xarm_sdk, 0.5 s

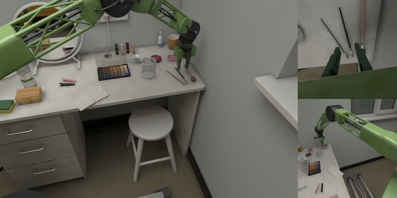R 1124 -78 55, 0 0 -100, 93 -37 0, 40. Base. Camera 308 -703 772, 49 54 -68, 74 -67 0
arm.set_servo_cartesian([1124.2, -78.1, 55.4, -180.0, -0.2, 68.1])
arm.set_gripper_position(327)
base.move(0.0, 0.0, 0.0)

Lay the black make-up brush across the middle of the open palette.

arm.set_servo_cartesian([1125.6, -79.8, 39.2, -180.1, 0.3, 68.6])
arm.set_gripper_position(147)
base.move(-0.2, 0.1, 0.0)
